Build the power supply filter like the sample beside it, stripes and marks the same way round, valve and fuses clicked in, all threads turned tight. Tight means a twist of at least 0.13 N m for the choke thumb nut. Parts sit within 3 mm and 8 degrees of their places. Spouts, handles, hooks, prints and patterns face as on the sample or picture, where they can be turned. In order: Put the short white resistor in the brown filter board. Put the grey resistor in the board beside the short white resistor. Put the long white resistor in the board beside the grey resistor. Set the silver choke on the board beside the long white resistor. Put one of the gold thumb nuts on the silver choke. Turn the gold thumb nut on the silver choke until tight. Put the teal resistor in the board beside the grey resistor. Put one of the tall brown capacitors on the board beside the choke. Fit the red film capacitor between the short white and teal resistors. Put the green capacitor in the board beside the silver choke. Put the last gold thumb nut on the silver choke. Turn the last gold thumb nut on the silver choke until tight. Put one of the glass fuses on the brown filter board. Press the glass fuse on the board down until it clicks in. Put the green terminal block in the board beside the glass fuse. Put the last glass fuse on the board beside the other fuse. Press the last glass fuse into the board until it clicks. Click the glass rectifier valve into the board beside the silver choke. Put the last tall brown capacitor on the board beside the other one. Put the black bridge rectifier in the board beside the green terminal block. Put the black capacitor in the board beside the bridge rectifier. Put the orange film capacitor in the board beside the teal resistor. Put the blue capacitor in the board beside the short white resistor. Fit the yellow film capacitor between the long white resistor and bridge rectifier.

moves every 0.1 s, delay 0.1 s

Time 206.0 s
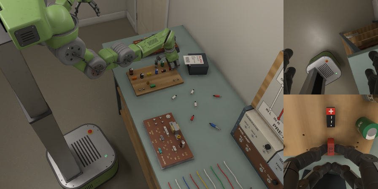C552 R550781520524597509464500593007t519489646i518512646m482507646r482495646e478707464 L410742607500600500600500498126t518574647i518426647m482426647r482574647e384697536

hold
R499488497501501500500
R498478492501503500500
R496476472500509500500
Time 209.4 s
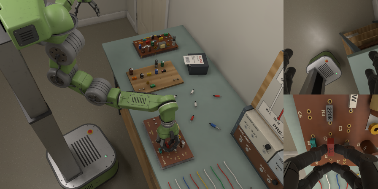C552 R533774379508597475594501534006t519489646i518512646m482507646r482496646e454718416 L410742607500600500600500498126t518574647i518426647m482426647r482574647e385697536

hold
hold
R498503500
R498507501501500501500
R499509501
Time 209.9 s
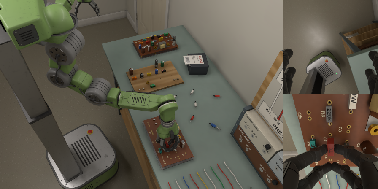C552 R533775379508597475594501534006t519489646i518512646m482507646r482496646e454718416 L410742607500600500600500498126t518574647i518426647m482426647r482574647e385697536

R500508500
R499507499
hold
R499500500
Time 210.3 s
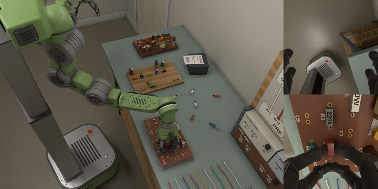C552 R533778379507597476594502534006t519490646i518512646m482507646r482496646e454719416 L410742607500600500600500498126t518574647i518426647m482426647r482574647e385697536

hold
Rt500506498i500490496m500491496r500509496
Rt500502499i500497499m500497499r500503499
Rt500499500i500501500m500501500r500499500
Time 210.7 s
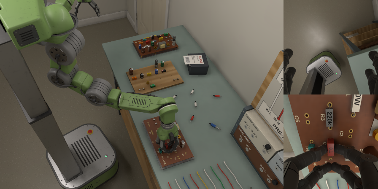C552 R533778379507597476594501534006t519489646i518512646m482507646r482495646e454719416 L410742607500600500600500498126t518574647i518426647m482426647r482574647e385697536

Ri500501500m500501500r500499500
Rt500498500i500502500m500502500r500498500
Rt500498500i500502500m500502500r500498500
Rt500497500i500503500m500503500r500497500
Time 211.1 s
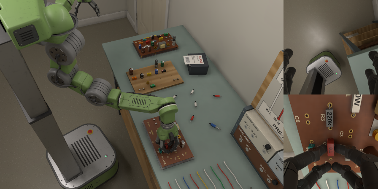C552 R533778380507597476594501534011t519487646i518514646m482509646r482493646e454719416 L410742607500600500600500498126t518574647i518426647m482426647r482574647e385697536

Rm500506500r500493500
Ri500501500r500493500
Rr500494500
R499497500
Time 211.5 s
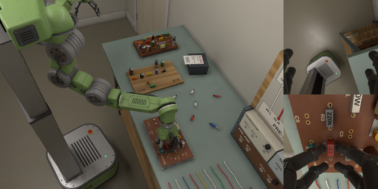C552 R533778380507597476594501534016t519484646i518516646m482514646r482487646e454719416 L410742607500600500600500498126t518574647i518426647m482426647r482574647e385697536

R500486502500499500500m500501500
R501474508500496500500t500497500i500503500m500504500r500496500e500495502
R504471526502490501500t500492500i500508500m500509500r500492500e500495505
R506476545504483502500r500492500
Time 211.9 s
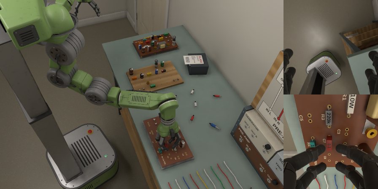C552 R533771382508597476593501538019t519483646i518518646m482517646r482483646e454718416 L410742607500600500600500498126t518574647i518426647m482426647r482574647e385697536

R508485559505478502500t500495500
R509492565505476503500
R509496567505476504500
R509498567504475504500
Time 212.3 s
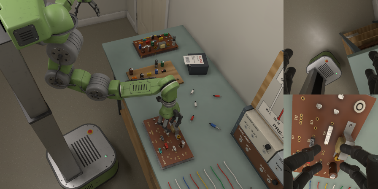C552 R537766406511598485577501564032t519476646i518524646m482524646r482476646e454716421 L410742607500600500600500498126t518574647i518426647m482426647r482574647e385697536

R508498568504475503500
R506498568503474502500
R505498568503474502500
R504498568502474502500
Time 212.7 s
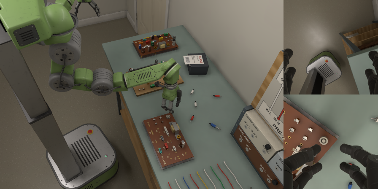C552 R540765434510599492550502587032t519476646i518524646m482524646r482476646e457714426 L410742607500600500600500498126t518574647i518426647m482426647r482574647e385697536

R503497568501475501500
R501497568501474499500
R500498567501474498500
R499497567501474497500
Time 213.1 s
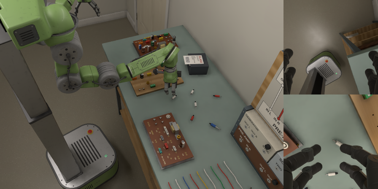C552 R541764462512599497515501599032t519476646i518524646m482524646r482476646e462713435 L410742607500600500600500498126t518574647i518426647m482426647r482574647e385697536

R497497567502474496500
R496497567502473495500
R494498566502473493500
R493497566504474492500
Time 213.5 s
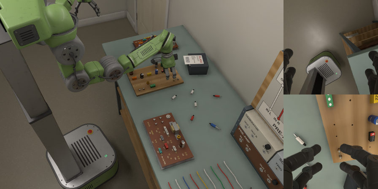C552 R540763491517598503478501598032t519476646i518524646m482524646r482476646e465712445 L410742607500600500600500498126t518574647i518426647m482426647r482574647e384697536

R492498566505474490500
R492499563506474490500
R492505555507477491500
R494510544507481493500
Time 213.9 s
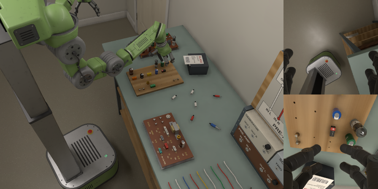C552 R537763518526595517445501583032t519476646i518524646m482524646r482476646e465713454 L410742607500600500600500498126t518574647i518426647m482426647r482574647e384697536

R497515528505488495500
R499516514503493497500
R500514504502497498500
R499509501
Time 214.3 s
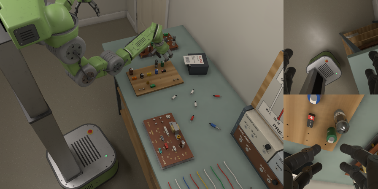C552 R536769529528593526432500573032t519476646i518524646m482524646r482476646e464715458 L410742607500600500600500498126t518574647i518426647m482426647r482574647e384697536

R499503500
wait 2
R500500498
hold
R501500497
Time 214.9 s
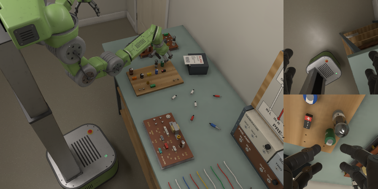C552 R536771530528592527432500573032t519476646i518524646m482524646r482476646e464716458 L410742607500600500600500498126t518574647i518426647m482426647r482574647e384697536

hold
hold
hold
R500507499
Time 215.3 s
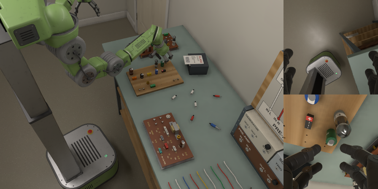C552 R536771529528592527432500573032t519476646i518524646m482524646r482476646e464716457 L410742607500600500600500498126t518574647i518426647m482426647r482574647e384697536

R500514499
R499515499
R500510499
R500506498
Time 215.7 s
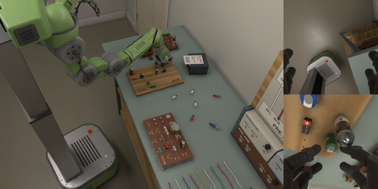C552 R536776529528592526432500573032t519476646i518524646m482524646r482476646e464717457 L410742607500600500600500498126t518574647i518426647m482426647r482574647e384697536

hold
hold
R499499499t500502500i500498500m500498500r500502500
Rt500508500i500492500m500492500r500508500
Rt500512500i500488500m500489500r500511500
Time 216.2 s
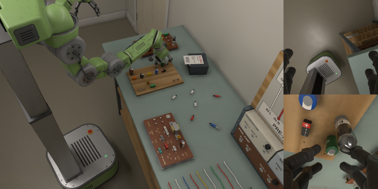C552 R536777529528592527432500573031t519476646i518524646m482524646r482476646e464717457 L410742607500600500600500498126t518574647i518426647m482426647r482574647e384697536

Rt500508500i500492500m500492500r500508500
Rt500502498i500495498m500496498r500504498
Rt500505497i500490496m500494497r500506497
Rt500508496i500487494m500491496r500509496
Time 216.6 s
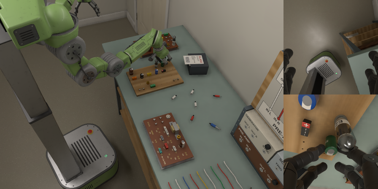C552 R536777529528592526432500573018t519484647i518518647m482514646r482486646e464717457 L410742607500600500600500498126t518574647i518426647m482426647r482574647e384697536

Ri500489495m500493497r500507497
Rt500510497i500487496m500494498r500506498
Ri500488496m500497499r500503499
hold
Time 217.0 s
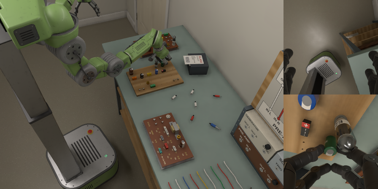C552 R536777529528592526432500573017t519484646i518516646m482507642r482493643e464717457 L410742607500600500600500498126t518574647i518426647m482426647r482574647e384697536

Ri500487495
hold
hold
R499498500
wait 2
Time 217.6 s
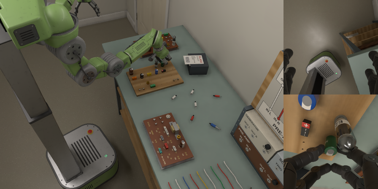C552 R536777529528592526432500573017t519484646i518517646m482507643r482493643e464717457 L410742607500600500600500498126t518574647i518426647m482426647r482574647e384697536

hold
R500490498
R500480498
R500473499
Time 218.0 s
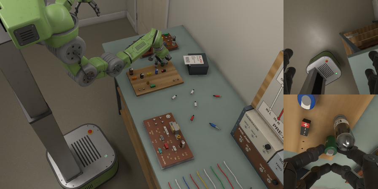C552 R536776530528592526432500573017t519484646i518517646m482507643r482493643e464717457 L410742607500600500600500498126t518574647i518426647m482426647r482574647e384697536

R499475499
R499483499
hold
hold
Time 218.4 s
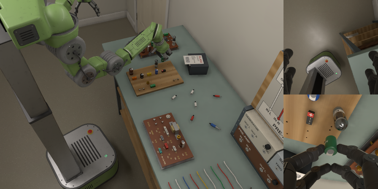C552 R536767530529592527432500573017t519484646i518517646m482507643r482493643e464715458 L410742607500600500600500498126t518574647i518426647m482426647r482574647e384697536

hold
B499497500
B497487500
B493473501
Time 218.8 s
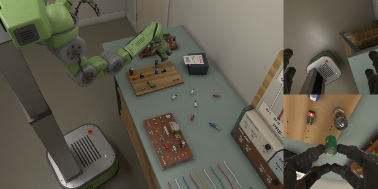C552 R536767529528592526432500573017t519484646i518517646m482507643r482493643e464715457 L410743607500600500600500498126t518574647i518426647m482426647r482574647e385697535

B489459502
B486449502
B484441502
B484438502
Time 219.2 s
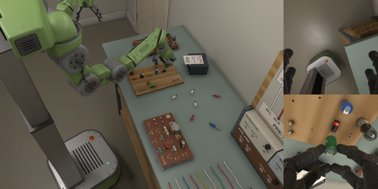C552 R542767513528592526432500573017t519484646i518517646m482507643r482493643e469715443 L416742590500600500600500499126t518574647i518426647m482426647r482574647e389697520

B484439502
B485444502
B487452502
B490463502
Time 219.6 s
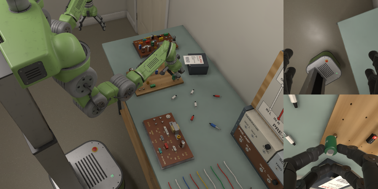C552 R551767489528592527431500573017t519484646i518517646m482507643r482493643e479715420 L424742565500600500600500499126t518574647i518426647m482426647r482574647e398697497

B494477501
hold
hold
hold
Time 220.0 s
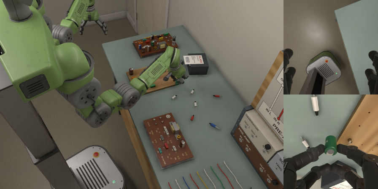C552 R554766481528592527431499572017t519484646i518517646m482507643r482493643e483714410 L427742557500600501600500500126t518574647i518426647m482426647r482574647e402697487

hold
hold
hold
hold
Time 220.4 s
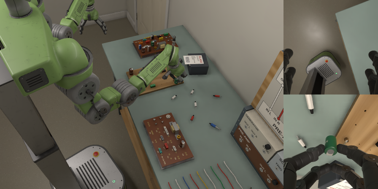C552 R553767484528592527431500572017t519484646i518517646m482507643r482493643e483715410 L426743559500600500600500500126t518574647i518426647m482426647r482574647e402697487

hold
hold
hold
R499499498500499500500
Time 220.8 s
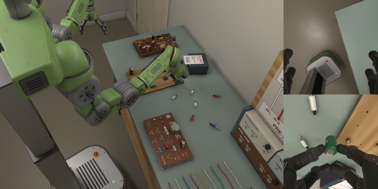C552 R554767483528592527431500572017t519484646i518517646m482507643r482493643e483715410 L427742558500600500600500500126t518574647i518426647m482426647r482574647e402697487

R497497488500495500500
R495494476500490500500
R494494465500484500500
R493494460500481500500
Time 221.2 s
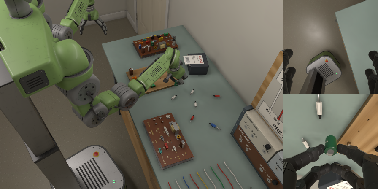C552 R552765477526592529424500565017t519484646i518517646m482507643r482493643e481716406 L427742559500600500600500500126t518574647i518426647m482426647r482574647e402697487

R492495459500480500500
R492496459500480500500
R492496459500479501500
R492496459500479501500
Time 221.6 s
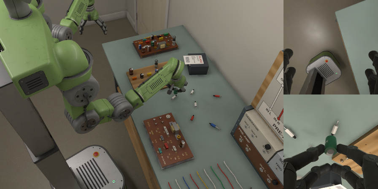C552 R549763461517592536409500542017t519484646i518517646m482507643r482493643e477720396 L427742558500600500600500500126t518574647i518426647m482426647r482574647e402697487

R492496459500480500500
R492497458499480500500
R493496458499480500500
R493495458500479501500
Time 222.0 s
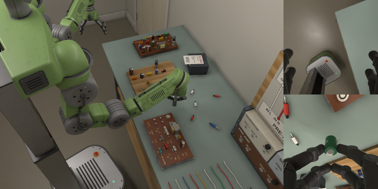C552 R546762445506592539401501514017t519484646i518517646m482507643r482493643e474721388 L427742558500600500600500500126t518574647i518426647m482426647r482574647e402697487

R492496459500479501500
R492496459499480500500
R492496459499480500500
R492496459499480501500
